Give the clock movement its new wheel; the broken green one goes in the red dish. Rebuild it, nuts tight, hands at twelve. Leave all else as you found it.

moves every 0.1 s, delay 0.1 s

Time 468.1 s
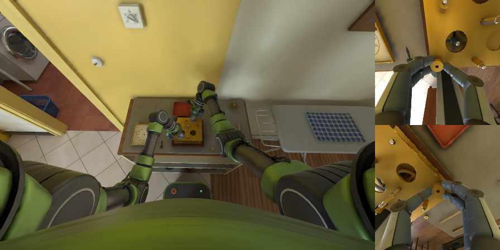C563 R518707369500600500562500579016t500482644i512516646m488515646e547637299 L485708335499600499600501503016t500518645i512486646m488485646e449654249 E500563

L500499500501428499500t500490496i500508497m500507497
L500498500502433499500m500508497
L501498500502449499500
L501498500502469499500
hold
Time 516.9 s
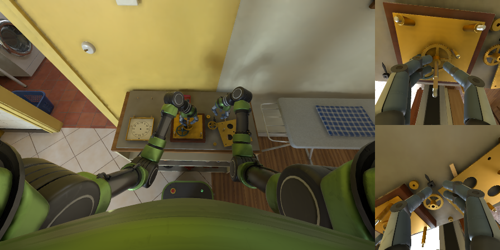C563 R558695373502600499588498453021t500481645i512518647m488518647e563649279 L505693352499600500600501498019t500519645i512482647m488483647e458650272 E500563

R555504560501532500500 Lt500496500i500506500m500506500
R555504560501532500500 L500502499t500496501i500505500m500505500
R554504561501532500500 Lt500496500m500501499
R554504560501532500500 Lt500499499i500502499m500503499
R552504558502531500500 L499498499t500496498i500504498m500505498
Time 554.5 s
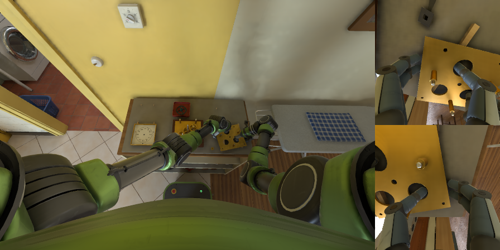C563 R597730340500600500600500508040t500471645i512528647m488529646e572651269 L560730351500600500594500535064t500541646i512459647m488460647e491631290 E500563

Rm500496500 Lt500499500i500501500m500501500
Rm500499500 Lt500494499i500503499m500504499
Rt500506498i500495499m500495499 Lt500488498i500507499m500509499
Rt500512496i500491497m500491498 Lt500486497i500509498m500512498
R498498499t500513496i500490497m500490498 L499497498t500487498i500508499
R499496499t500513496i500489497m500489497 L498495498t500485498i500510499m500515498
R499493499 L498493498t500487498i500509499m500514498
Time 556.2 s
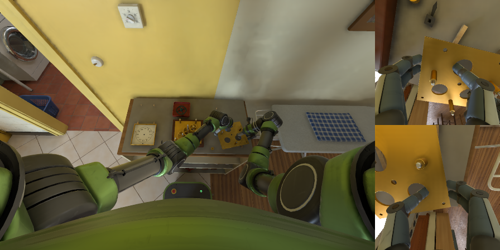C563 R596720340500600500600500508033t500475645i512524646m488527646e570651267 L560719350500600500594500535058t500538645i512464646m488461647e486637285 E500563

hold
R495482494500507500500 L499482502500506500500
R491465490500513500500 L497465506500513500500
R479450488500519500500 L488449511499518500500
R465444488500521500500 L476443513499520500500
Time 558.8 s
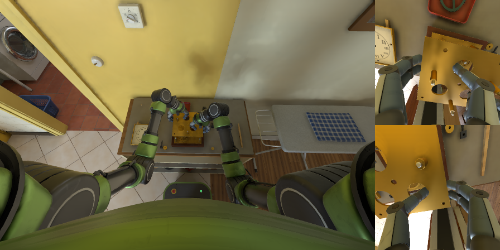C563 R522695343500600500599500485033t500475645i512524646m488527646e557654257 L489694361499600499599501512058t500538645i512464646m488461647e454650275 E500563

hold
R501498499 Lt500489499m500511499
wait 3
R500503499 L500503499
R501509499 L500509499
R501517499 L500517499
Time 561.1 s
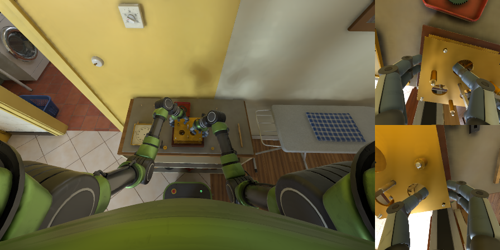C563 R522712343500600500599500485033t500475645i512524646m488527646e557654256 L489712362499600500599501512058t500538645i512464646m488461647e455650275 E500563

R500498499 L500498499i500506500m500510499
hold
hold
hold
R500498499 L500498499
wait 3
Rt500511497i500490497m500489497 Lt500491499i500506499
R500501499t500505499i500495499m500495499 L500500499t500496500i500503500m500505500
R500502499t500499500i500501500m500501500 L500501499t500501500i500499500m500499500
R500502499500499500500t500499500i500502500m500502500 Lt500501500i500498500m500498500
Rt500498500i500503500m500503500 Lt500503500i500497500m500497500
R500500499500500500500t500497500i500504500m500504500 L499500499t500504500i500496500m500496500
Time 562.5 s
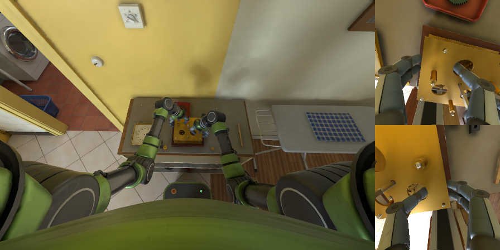C563 R522713343500600500599500485037t500473645i512526646m488529646e557654256 L489712362499600500599501512061t500539645i512462647m488459647e454650275 E500563

R500495499t500493500i500507500m500505500 L499496499t500507500i500493500m500494500
R500482499m500502500 L499481498t500505500m500497500
R501468500500501500500t500504500i500495500m500496500 L499465497501499500500t500495500i500505500m500505500
R503458504500504500500t500504500i500495500m500490500 L495456490501495500500t500488500i500512500m500512500
R507456511500509500500i500495500m500496500 L489458481500487500500t500488500
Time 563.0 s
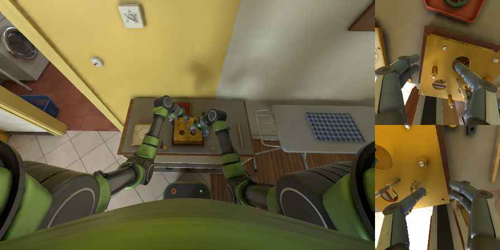C563 R522707343500600500599500485043t500470645i512529647m488531646e557654256 L489706361500600500599500513066t500542646i512459647m488458647e454650274 E500563

R512466520500522500500t500504500i500495500m500496500 L480472468500474500500t500488500i500512500m500512500
R516479529500535500500i500496500m500497500 L472488456500461500500t500489500i500511500m500512500
R520494537500544500500t500500501i500499500m500499500 L466503446500452499500t500497499i500503499m500503499
R523503542500548499500t500504499i500496499m500496499 L463512441500448499500t500492498i500506498m500506498
R524510544501550499500t500501500i500499500m500499500 L463519441500446499500t500499500i500501500m500502500
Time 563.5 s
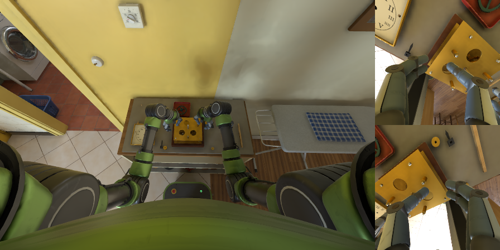C563 R529698355499600499582500443032t500474645i512523646m488524646e557653261 L478700345500600500580500560036t500527645i512474646m488473646e449654250 E500563

R524514543501550499500t500507498i500495499m500496499 L465525445500447500500t500494499i500505499m500506499
R521520538501547500500t500501500i500499500m500500501 L470537453501456500500t500491498i500508499m500508499
R518526532501541500500t500506499i500495499m500496500 L477547462501468500500t500500501i500500501m500501500
R514539525501529500500t500497501i500503501m500501501 L485552474501481500500t500496500i500503500m500503500
R510550518t500497501i500503501 L491548484t500505502i500497501m500498501
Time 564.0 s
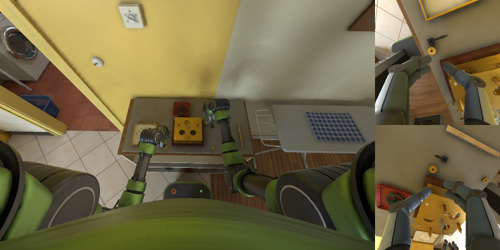C563 R537706371499600499535499406023t500480644i512519646m488521646e556652269 L467714328501600500536499593025t500521645i512479646m488478646e445652226 E500563

R506553511 L496534492500496501500
R503548505501502499500
R502532500 L500507498
hold
R500506498
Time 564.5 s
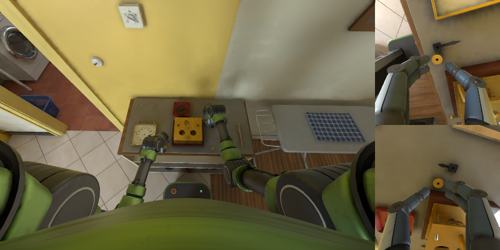C563 R538723373500600499530500405029t500476645i512523647m488523647e555651272 L466723325500600500533500595029t500524646i512477647m488477646e445652225 E500563

hold
R500500499
hold
hold
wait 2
L501499500
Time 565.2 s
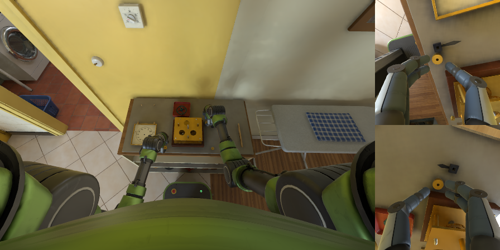C563 R538723373500600500530500405029t500476645i512523647m488523647e555651272 L466723326500600500533500595029t500524646i512477647m488477646e445652225 E500563

hold
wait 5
R500508499 L500508499
R500516500 L499516499500501500500
R500520500 L499520499
R500517500t500504500i500496500m500496500 L499518499t500495500i500504500m500504500
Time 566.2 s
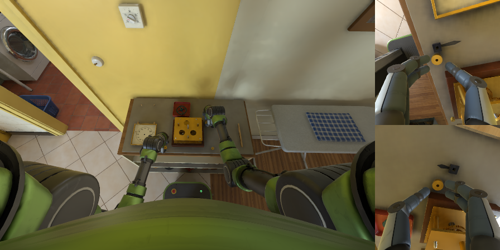C563 R538725373500600500530500405029t500476645i512523647m488523647e555651273 L466725326500600500533500594029t500524646i512477647m488477646e445652226 E500563

R500511499i500495500m500495500 L500512499t500494500i500505500
Rt500504500i500495500m500495500 L500506499500499500500t500494500i500505500m500505500
Rt500504500i500495500m500495500 Lt500495500i500505500m500505500
Rt500504500i500495500m500495500 L500500499500500500500t500499500i500504500m500504500
Rt500502500i500499500m500499500 L500500499t500497499i500501500m500501500
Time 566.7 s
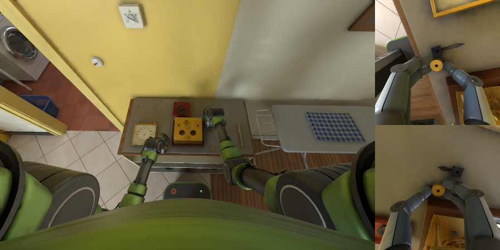C563 R538730373500600500530500405019t500481645i512517647m488517647e555650274 L466730326500600500533500594018t500518646i512483647m488482647e445652227 E500563

R500499499t500503499i500497499m500498499 L500499499t500493497i500504498m500503498
R500494499t500508497i500494498m500495498 L500494499t500489495i500507497m500506497
R500487499t500510496i500491497m500492497 L500487499t500489496m500507497
R500480499i500492497 L500480499i500508497
R500477499t500509497i500491497m500491497 L500477499m500508498
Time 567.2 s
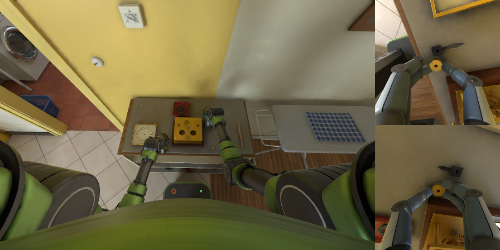C563 R538728373500600500530500405016t500483645i512516647m488516646e555651273 L466728326500600500533500594015t500515645i512483646m488483646e445652226 E500563

R500481499 L500481499t500491497
hold
hold
hold
hold
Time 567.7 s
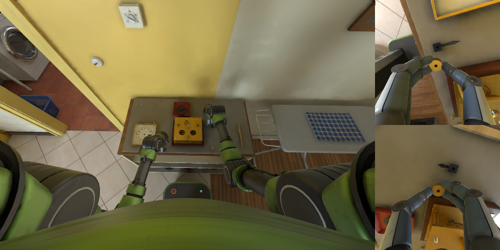C563 R538723374500600500530500405015t500483645i512515647m488515646e555651273 L466723326500600500533500594015t500516645i512483646m488483646e445652225 E500563

hold
R499482499 L503486500
R498466498500498500500 L507472502500501500500
R495457498501488500500 L518459508500507500500
R492460497500475500500 L530454515500513500500
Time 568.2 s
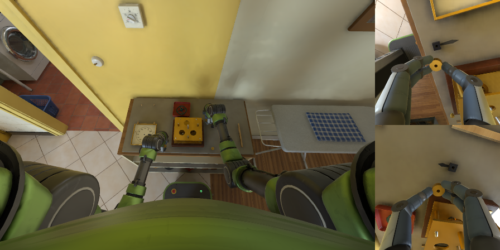C563 R538717373500600500531500405015t500483645i512515647m488515646e555651271 L467718326500600500534500594015t500516645i512483646m488483646e444652226 E500563

R489470497500462500500 L540458521500516500500
R486479498500453500500 L545466523500517500500
R484486498500447501500 L539480520500515500500
R482490498500445501500 L530492515500513499500
R482491497500445501500 L518499508
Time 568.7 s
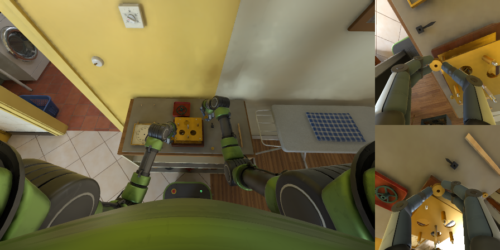C563 R533707372500600500576499435015t500483645i512515647m488515646e556650276 L481704334499600500552500585015t500516645i512483646m488483646e446654238 E500563

R482491496500445501500 L509500503500505499500
R481491496500445501500
R481492496500445501500
R481492497500445501500
R482492497500445501500
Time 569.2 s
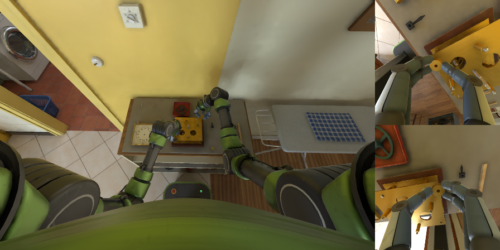C563 R527704371500600500600500498015t500483645i512515647m488515646e554646285 L485705336500600500557500582015t500516645i512483646m488483646e446654240 E500563

R481494497500445500500
R481496496499447500500
R484501496499455500500
R489505496499466501500
R494505497499479501500
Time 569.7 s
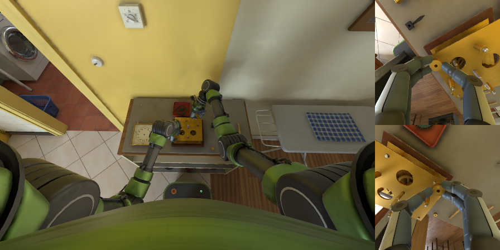C563 R519703370500600500573500569015t500483645i512515647m488515646e548638298 L485705336501600500557500582015t500516645i512483646m488483646e446654240 E500563

hold
R499501499500496500500
R500500499
hold
hold
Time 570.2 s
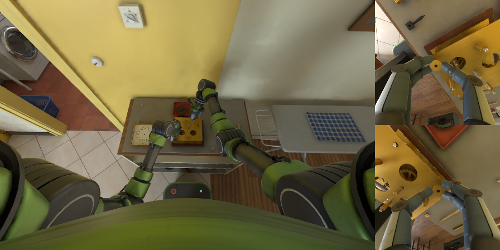C563 R518704370500600499563501578015t500483645i512515647m488515646e547637300 L485705336501600500557500582015t500516645i512483646m488483646e446654240 E500563

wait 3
R501502498 L500506499500498501500t500492497m500509496
R501505497501499500500 L499511499500499501500
R501508497 L499511499500517501500
R501509498501501500500 L499506498500539500500
R500507499500519500500 L500502498500558500500
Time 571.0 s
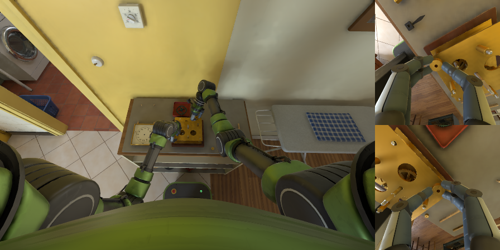C563 R518706370500600500562500578015t500483645i512515647m488515646e547637300 L485707336500600499559501581015t500516645i512484646m488484646e446654240 E500563

R500504499500541500500 L500500498500568499500m500507498
R500501499500559499500 L500500498500572499500
R500500499500569500500 L500499498500573498500
R500500499500573500500 L500499498500574499500
R500500499500574501500 L499499499500571499500
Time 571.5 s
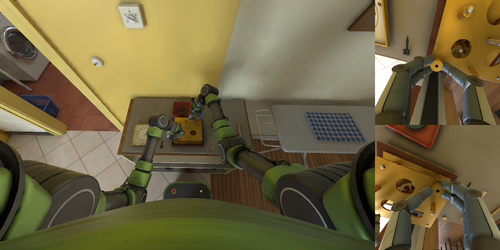C563 R518708370501600500596499528015t500482645i512515646m488514646e551644289 L485708335499600500600501498015t500517645i512485646m488485645e450654253 E500563

R500500499501574501500 L500499499499554499500
R500500499501571501500 L500499499499532499500
R500499499502553501500
R500499499502532501500
hold
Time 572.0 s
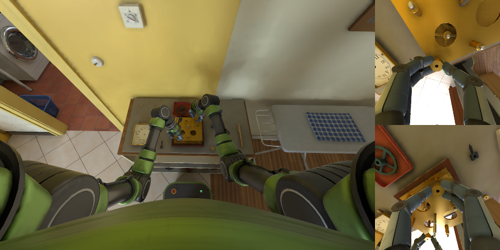C563 R518708370501600499582499442015t500482645i512515646m488514646e552650275 L485708335500600501583500444015t500517645i512485646m488484646e452653260 E500563

hold
hold
hold
R500499499500498500500t500508497i500494498m500495498 L500499499500498500500t500492497i500505498m500505498
R500499499500493500500t500503499i500498499m500498499 L500499499500493500500t500497499i500502499m500502499
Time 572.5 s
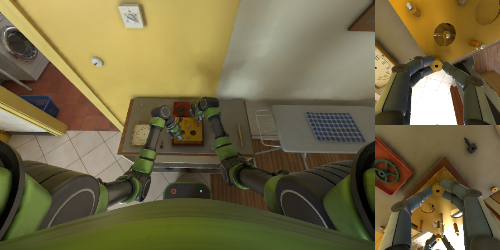C563 R518708370500600500577500436015t500482645i512515646m488515646e552650274 L485708335500600500583500444015t500517645i512485646m488484646e452653260 E500563

R500499499500474500500t500499500i500501500m500501500 L500499500500474500500t500501500i500499500m500499500
R500500498500453500500t500498500i500502500m500502500 L500499500500453500500t500502500i500498500m500498500
R500500498500436500500t500497500i500503500m500503500 L500499500500436500500t500503500i500497500m500497500
R499499499500428501500t500497500i500504500m500504500 L500500499500428500500t500502500i500497500m500497500
R499498499500425501500t500498500 L500500499500425500500t500502500m500498500
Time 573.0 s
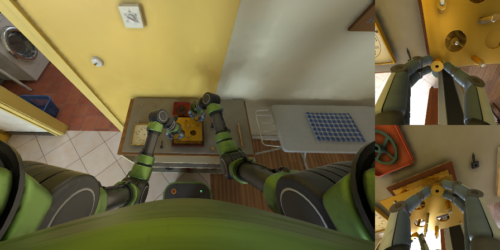C563 R518708369502600500600498491023t500478645i512518647m488518646e552647283 L485708336499600500600501501022t500521645i512482646m488481646e450654251 E500563

R500498499499425501500t500499500i500496500m500496500 L500499499501425500500t500496500i500502501m500503501
R500498499499429501500t500503499i500497499m500498500 L500498499502430499500i500503501m500503501
R499498498499437501500t500503500i500497500 L501498500502439499500t500500501i500504501m500504501
R499498498499458501500t500504500i500497500m500498500 L501499500502459499500t500498499i500500499m500501500
R499498498499483501500t500502500i500498500 L501499499502483499500t500495498i500502499m500503499
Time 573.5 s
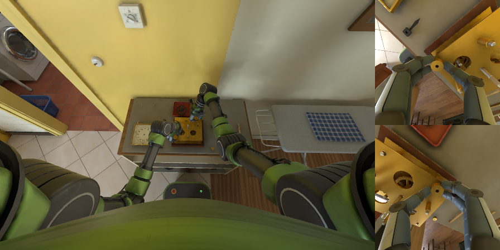C563 R518708369500600501568499573020t500480645i512517647m488516646e548638298 L484708335499600499562501579019t500520646i512484647m488482647e446654240 E500563

R499498499499515500500t500505498i500494498m500495499 L501499499501515500500t500492497i500504498m500505498
R500499499500542500500m500495498 L501499498500542500500i500504499
R500499499500561500500t500506498i500492498m500493498 L501499498500561500500m500505498
R500499499500571500500i500493498m500494498 L501499498500571499500
R500499499500575501500t500507498 L501499498500575499500t500493498i500504499m500505498
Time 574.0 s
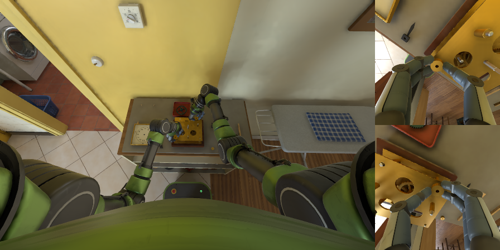C563 R518708370501600500595499532017t500481645i512515647m488514646e550643290 L484708335499600500591501541016t500518645i512485646m488483646e448654244 E500563

R499499499501575501500t500508498i500494498 L500499498500576499500t500492497m500506498
R499499499501571501500t500509497i500493498m500494498 L500499498500572499500t500490497i500505498
R499498500501564501500t500508497i500494498m500495498 L500499498499564499500t500492497i500504498m500505498
R499498500501544501500t500503499i500498499m500498499 L500499499499544499500t500497499i500501499m500502499
R499498499501520501500t500499500i500501500m500501500 L500499499499520499500t500501500i500499500m500499500
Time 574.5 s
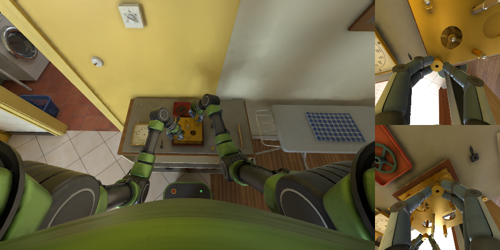C563 R518708370501600499583499444017t500481645i512515647m488515646e552649276 L485708335500600501588501452016t500518645i512485646m488483646e451654258 E500563

R500499499501487500500t500497500i500502500m500502500 L500499499499487500500t500503500i500498500m500498500
R500499498500458500500t500496500i500503500m500503500 L500499500500458500500t500504500i500497500m500497500
R500499498500438500500 L500499499500438500500i500497500m500497500
R499498499500428501500t500499500i500505500m500504500 L500499499500429500500i500497500
R499498499500425501500m500504500 L500499499501426499500i500497500m500498500
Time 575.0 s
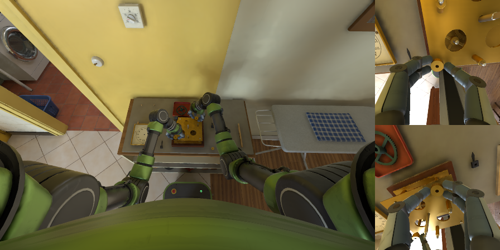C563 R518708370502600500599498489025t500477645i512519647m488519646e552647283 L485708335499600500600501499024t500522645i512481646m488480646e450654251 E500563

R499498499500425501500t500502501i500496500m500497501 L500499500501425499500t500498501i500502501m500503501
R499498499499429501500t500503501 L500499500502429499500t500496501m500504501
R499498498499436501500t500504501m500495500 L501498500502436499500t500496500m500505500
R499498498499456501500t500505500i500496500m500496500 L501498500502456499500t500499499i500501500m500502499
R500499498499480501500t500503499i500498499m500497499 L501498500502480499500t500496498i500502499m500503499
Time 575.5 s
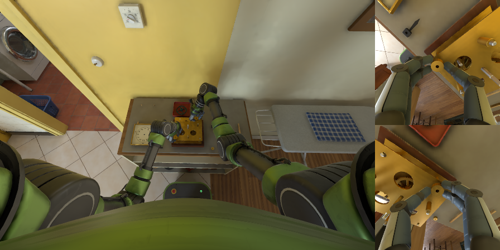C563 R518708369501600501569499572019t500480646i512517647m488516647e548638298 L484708335499600499562501578020t500520646i512483647m488483647e446654240 E500563

R500499499499512501500t500506497i500494498m500495498 L501499499501512500500t500492497i500505498m500506498
R500499499500540500500t500509496i500490496m500492497 L501499498500540500500t500493498m500506498
R500499499500560500500t500509496m500492497 L501499498500560500500t500496499i500502499m500505498
R500499499500570500500t500510497m500492497 L501499498500570499500t500495498
R500498499500574501500 L501499498500575499500t500494498i500502499m500505498
